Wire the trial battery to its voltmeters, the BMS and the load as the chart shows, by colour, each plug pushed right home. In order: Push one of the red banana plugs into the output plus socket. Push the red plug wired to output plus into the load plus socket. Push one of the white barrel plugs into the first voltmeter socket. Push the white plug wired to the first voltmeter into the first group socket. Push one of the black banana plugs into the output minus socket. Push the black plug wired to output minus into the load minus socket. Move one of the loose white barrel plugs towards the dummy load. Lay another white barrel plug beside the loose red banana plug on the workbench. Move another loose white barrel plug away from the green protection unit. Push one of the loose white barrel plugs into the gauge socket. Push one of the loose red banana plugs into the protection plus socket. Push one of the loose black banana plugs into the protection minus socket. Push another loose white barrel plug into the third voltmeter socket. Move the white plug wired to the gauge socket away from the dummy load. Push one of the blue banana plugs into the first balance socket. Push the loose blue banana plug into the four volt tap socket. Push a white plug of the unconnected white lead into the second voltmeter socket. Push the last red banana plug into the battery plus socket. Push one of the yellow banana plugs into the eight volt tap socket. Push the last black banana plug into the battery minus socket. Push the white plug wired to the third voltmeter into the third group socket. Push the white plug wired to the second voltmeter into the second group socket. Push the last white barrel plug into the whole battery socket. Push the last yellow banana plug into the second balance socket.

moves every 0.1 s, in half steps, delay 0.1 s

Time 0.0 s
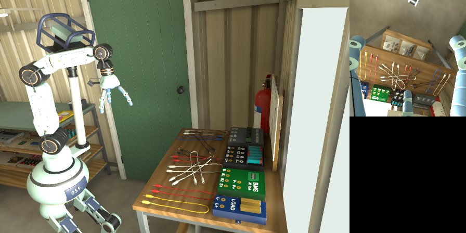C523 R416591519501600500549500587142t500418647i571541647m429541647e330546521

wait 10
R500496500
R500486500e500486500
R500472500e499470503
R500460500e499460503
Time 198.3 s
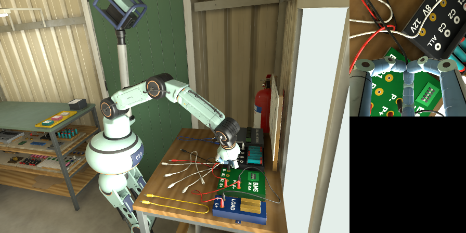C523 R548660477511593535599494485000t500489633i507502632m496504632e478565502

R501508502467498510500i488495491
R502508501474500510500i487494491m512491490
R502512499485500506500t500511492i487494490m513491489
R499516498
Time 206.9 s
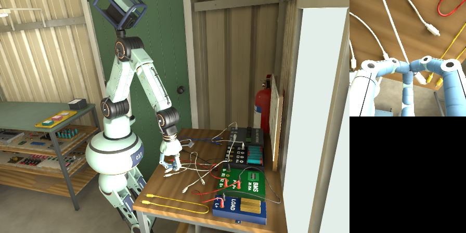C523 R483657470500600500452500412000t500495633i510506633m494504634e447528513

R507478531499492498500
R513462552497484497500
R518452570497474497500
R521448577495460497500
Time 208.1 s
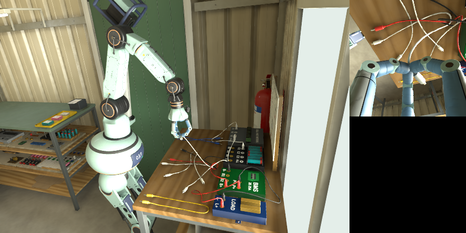C523 R495634504502599486549487414000t500495633i509506633m494504634e434515539

R520484534491436511500
R520486534491436511500
R520488532489438514500
R522488531487438514500
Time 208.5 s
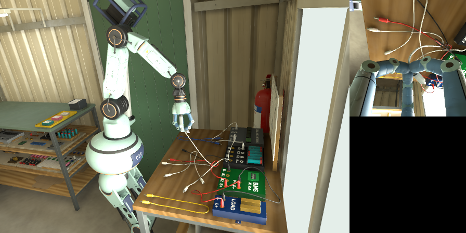C523 R499631511501598479584488448000t500495633i509506633m494503634e433515542

R521490529488438516500
R523494529488438516500
R525496528486440517500
R525496528484440517500
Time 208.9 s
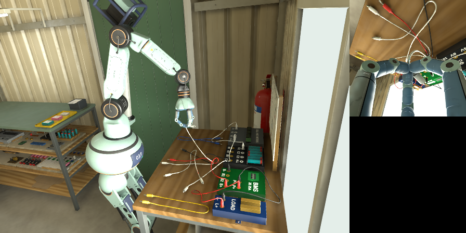C523 R504629518502595469600496493000t500495633i509506633m494503634e434515544

R524496526485438519500
R526498526485440521500
R528500525483440522500
R530502524482442522500
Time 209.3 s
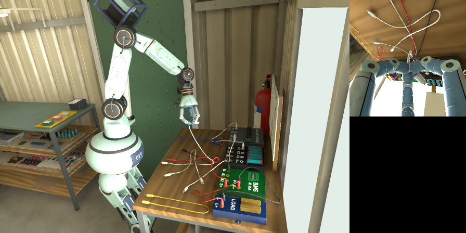C523 R511628524505590458589516543000t500495633i509507632m494503634e440517547

R530502524482442522500
R532504524482444522500
R532506524480444525500
R534508523476444526500
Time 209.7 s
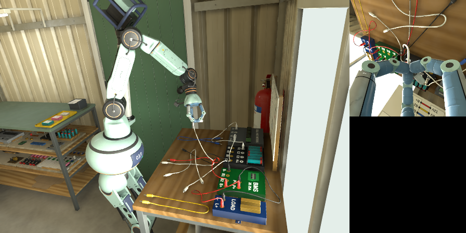C523 R518629529509585447558538572000t500495633i509507632m494503634e446519551

R538510522476446526500
R538512522476446526500
R540512524474446526500
R544514522473448529500
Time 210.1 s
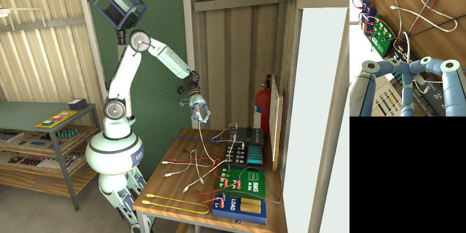C523 R525631533516577438520558579000t500495633i509507632m494503634e452523554

R546518522473450529500
R551520525471450529500
R555522525469450528500
R562528526467452529500
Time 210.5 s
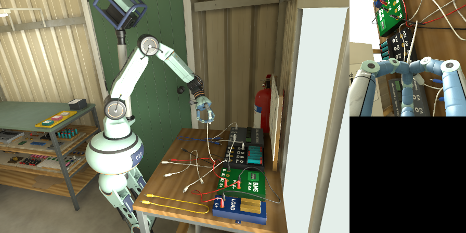C523 R538635539526566429472575560000t500495633i509507632m494503634e464531562

R571532527467452529500
R579536529468456524500
R583540528470464519500
R583542528476472511500
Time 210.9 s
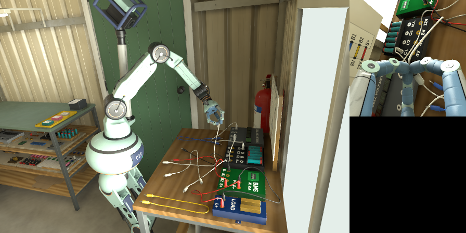C523 R553641544536555425445578530000t500495633i509507632m494503634e474541568

R585542525485480505500
R580540524491488498500
R573536520498494492500
R559530518501498489500
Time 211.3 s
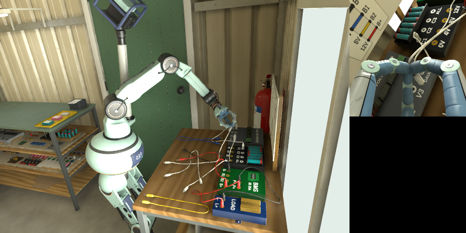C523 R573651550544548424440578515000t500495633i508507632m494503634e486561574

R545522512503500489500
R531516507503500491500
R518510505
R509504503
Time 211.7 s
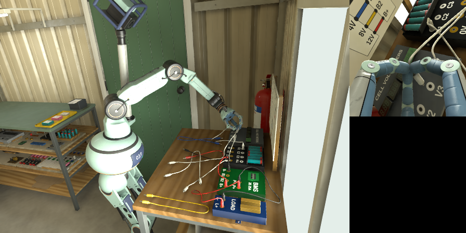C523 R580655552546547425444581516000t500495633i508507632m494503634e489568575

hold
hold
hold
hold
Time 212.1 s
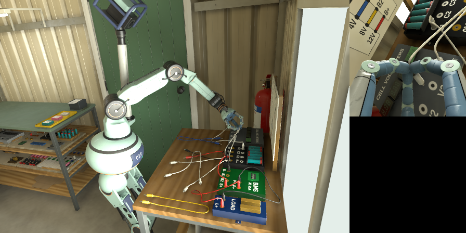C523 R580655553547547425444582516000t500495633i508507632m494503634e490569575

hold
hold
hold
hold
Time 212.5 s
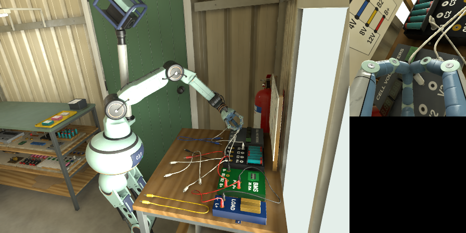C523 R580655553547547425444582516000t500495633i509507632m494503634e490569575

hold
hold
R482504497
R470508496
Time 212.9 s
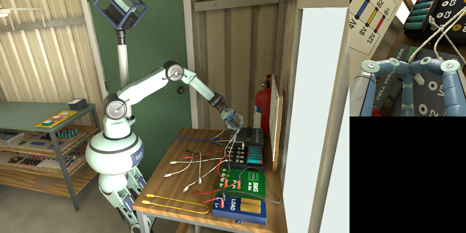C523 R579655552547547425444581516000t500495633i509507632m494503634e489568575

R479508498
R496510499
R504512499
R506510500
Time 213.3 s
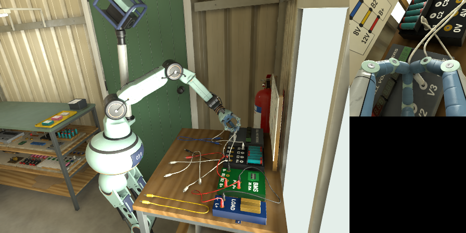C523 R577658552547547425444582516000t500495633i509507632m494503634e489568575

R504510501
R502510501
R499504504
R497498509505500503500
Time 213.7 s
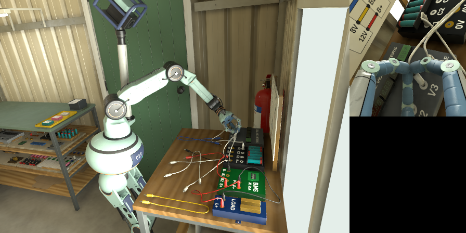C523 R577659552547547425444582516000t500495633i509507632m494503634e490569575

R495498510515500510500i488491490m516491487
R495500510525500515500t500508494i492493493m513493490
R496500507530500518500t500506496i495495496m509495494
R498502507533500519500t500505497i496496497m508496495
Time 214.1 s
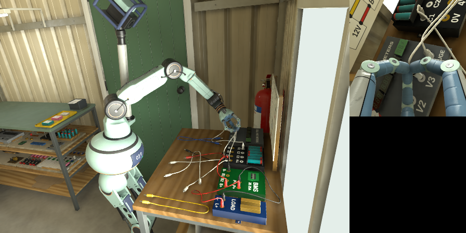C523 R576659555542560432438574526000t500495633i509506632m494503634e489565574

R499504504533500519500
R501504504531500520500
R502506499531500520500
R501506498533500520500
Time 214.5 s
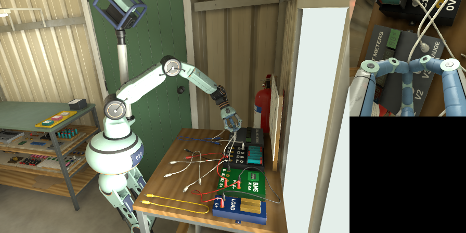C523 R576660556532579448428556541000t500494634i510504633m493503634e488560568

R501506496533500520500
R503506497533500519500
R503508497533500521500t500506496i493498496m510496493
R501508498531500520500t500507495
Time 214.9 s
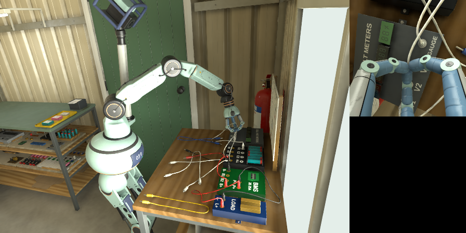C523 R576661556520593469422534552000t500494634i511504633m493502634e488560561

R499508498528500519500i492498495m511495492
R499508498523500516500t500508494i491497494m512495491
R498512501514500511500i490497494m513495491
R495516504m513495490
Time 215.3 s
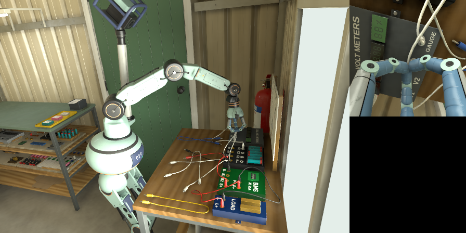C523 R576661555508599487419514556000t500494633i511504632m493502634e491564555

R493518504t500509493i489496493m514494489
R493520504t500510493i488496493m515494489
R495522504i488496493
R495524504t500511492i487496492m516494488
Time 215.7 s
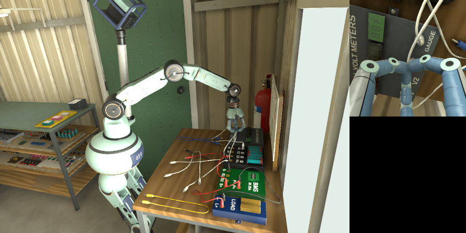C523 R576662556508599489419513557000t500494633i511503631m492501633e492565555

Ri487495492m517494488
Rt500512492i486495492m518493487
hold
hold
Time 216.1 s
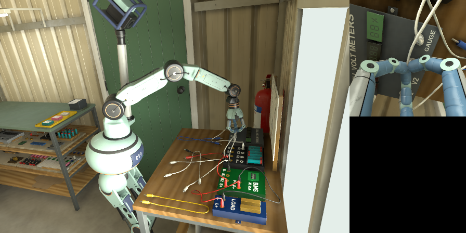C523 R575663556508599489419513557000t500495633i510503631m492501633e492565555

hold
hold
R498510501t500511492m517493487
R498506501t500505495i491498495m511497492
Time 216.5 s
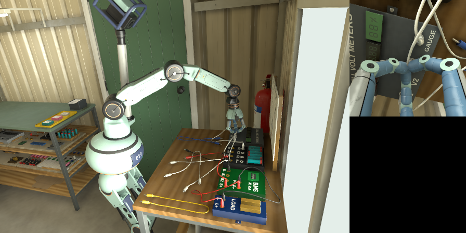C523 R575663556508599489419513557000t500495633i510503631m492501633e492565555

R498502501t500494498i500503499m500504497
R498498501t500487500i506507501m491508499
R498494499t500486502i507508502m491509500
R498490499t500491501i508506503m492507501
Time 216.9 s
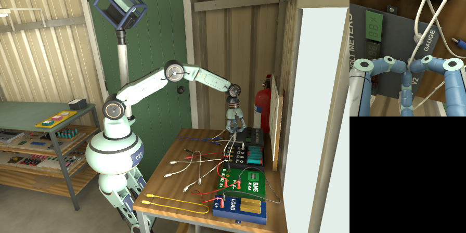C523 R575663556507599488419513557012t500485632i513507631m488505632e492565555

R496480495499502498500i504502502m496503501
R490468488499504498500t500500499i501500500m499501500
R471452465500510500500
R451446441502522501500
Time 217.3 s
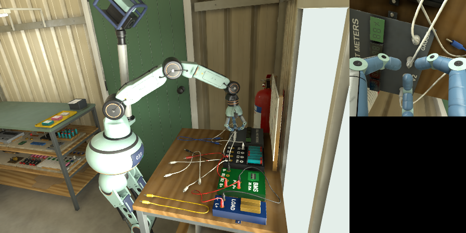C523 R572655553508599488421513560024t500480632i518511633m483510633e488557553

R440452424504540501500
R436466417504556501500
R436478417504562501500
R436484417504564501500
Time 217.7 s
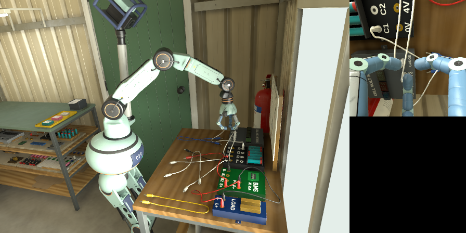C523 R560648537505599489444512582024t500480632i518510632m483510633e481547546

R437488421505566503500
R438490423502566501500
R440494424502564501500
R441494426502564501500
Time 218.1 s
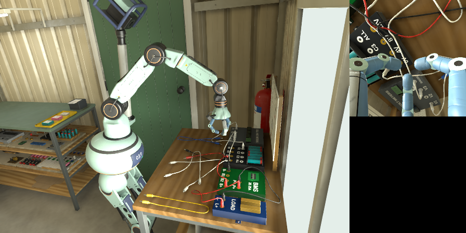C523 R545645518500600492496508600024t500480632i518510632m483510633e471538536

R443496427502564499500
R444498429502564499500
R446500430500564500500
R446502430500564500500
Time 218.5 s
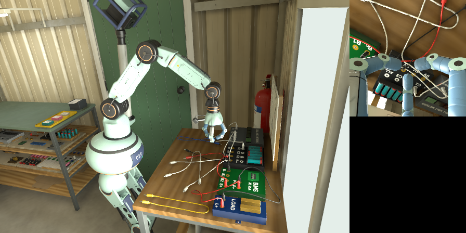C523 R534644504498600495539506592024t500480632i518510632m483510633e466534531

R447504434500564500500
R447504434499564498500
R449504434499564498500
R450504436499564498500
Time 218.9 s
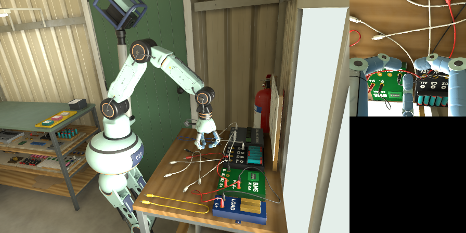C523 R522645489497600496578504563024t500480632i518510632m483510633e461532525

R453506439499564498500
R453508441499564498500
R453508441499562498500
R454510443499564498500
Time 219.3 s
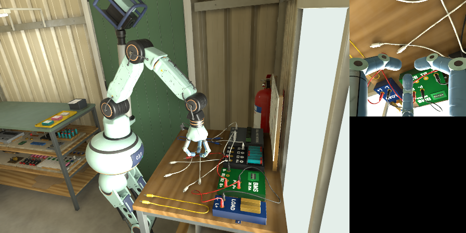C523 R510647473498600498599502512024t500480632i518510632m483510633e456532517

R458512448499564498500
R462514451499562498500
R469514459501556498500
R477514471501548498500
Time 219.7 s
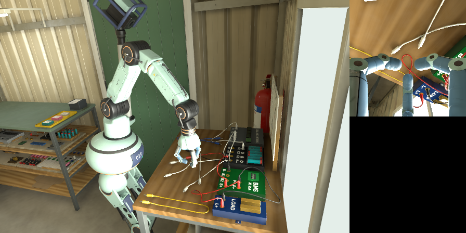C523 R502649464499600500596500471024t500480632i518510632m483510633e454532512

R487512483500534500500
R494508493500520500500
R498504499
R498502501500502500500
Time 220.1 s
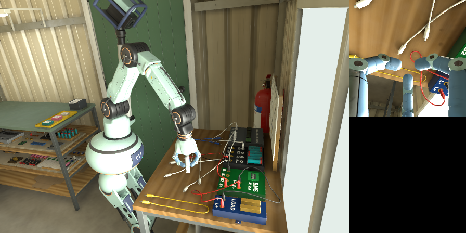C523 R500651460500600500586500450024t500480632i518510632m483510633e453534509

R500500500
hold
R500500500500502500500
R500502500498514501500
R498504501498528501500
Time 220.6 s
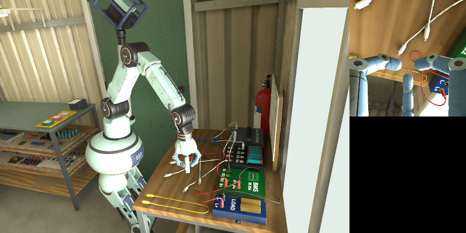C523 R500652460500600500585500447024t500480632i518510632m483510633e453534509

R499506504499544498500
R497510505499558498500
R497512505499564498500
R497516505500564500500
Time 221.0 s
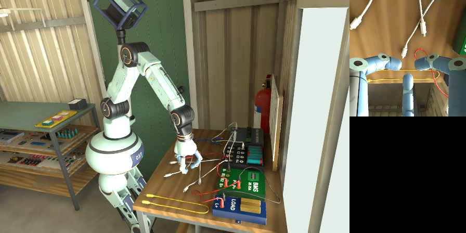C523 R499653461501600499560499420024t500480632i518510632m483510633e453534509

R498518507500564500500
R498520507500564500500
R497522505500564500500
R497524505500564500500
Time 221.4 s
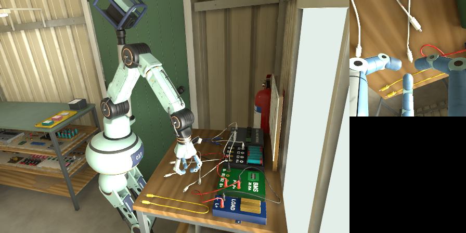C523 R499658462501600499509499400024t500480632i518510632m483510633e454535508

R497528505500564500500
R497536505501562502500
R497552503502542501500
R500564500500522500500
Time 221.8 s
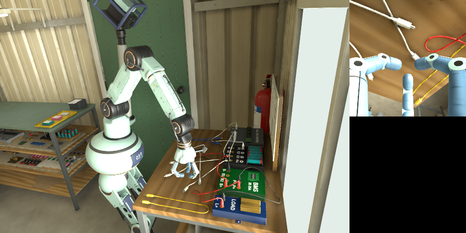C523 R498667463500600500467500405024t500480632i518510632m483510633e458539506

R500562500500510500500
R501550502
R500534500
R500520500
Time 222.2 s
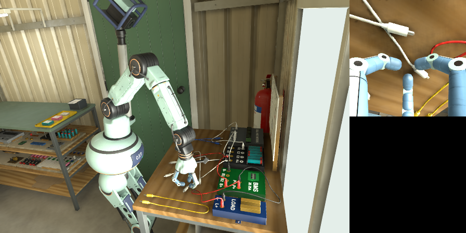C523 R498678464500600500463500407024t500480632i518510632m483510633e462546502

hold
hold
hold
Rt500505500i496498500m504497500
hold
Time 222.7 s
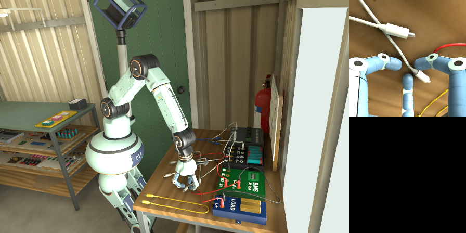C523 R498679463500600500463500407024t500480632i518510632m483510632e462546501

Rt500505500i496498500m504497500
Rt500504500i496498500m504498500
Rt500504500i496497500m504498500
Rt500504500i496497500m504498500
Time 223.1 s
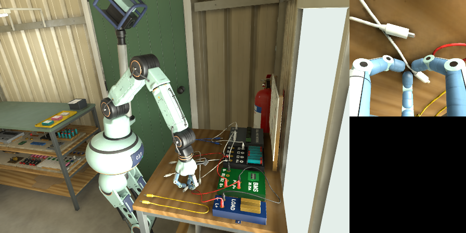C523 R498679463500600500463500407011t500487632i513508632m488507633e462546501

Rt500504500i496497500m504498500
Rt500504500i496498500m504498500
Rt500505500i499500500m500500499
Rt500505499i500500499m500500499
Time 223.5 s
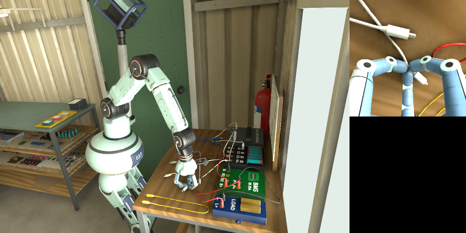C523 R498679463500600500463500407004t500492633i510506633m491505633e462546501

Rt500506499
Rt500506499
Rt500506500
Rt500503498i496497498m504498498
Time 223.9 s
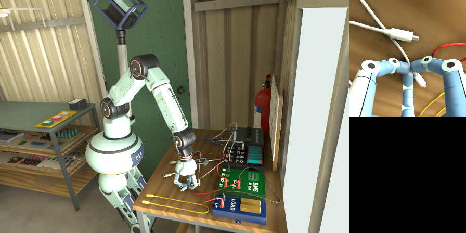C523 R498679464500600500463500407002t500496633i510507633m491506633e462546501

Rt500506495i491493494m509494494
Rt500509491i486490489m514491489
Rt500507494i489493492m509494493
R500496500t500505496i493495495m505496496
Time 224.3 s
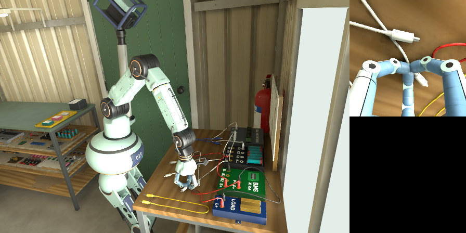C523 R498679463500600500463500407000t500496633i509506632m493505632e462546501

R500488500
R500474500
R499464502500502500500
R492466523500510500500m506496496
